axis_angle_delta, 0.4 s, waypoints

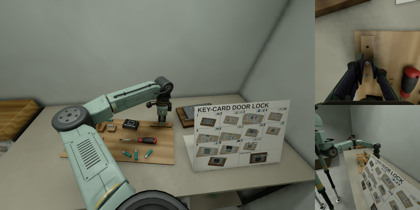R 706 -83 807, 0 0 -100, -99 17 0, 18. Base. Camera 240 -9 1355, 74 -8 -66, -10 -99 0

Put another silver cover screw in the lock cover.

position: 0.0 0.0 -0.8; gripper: 0.6
base: 0.0 0.0 0.0
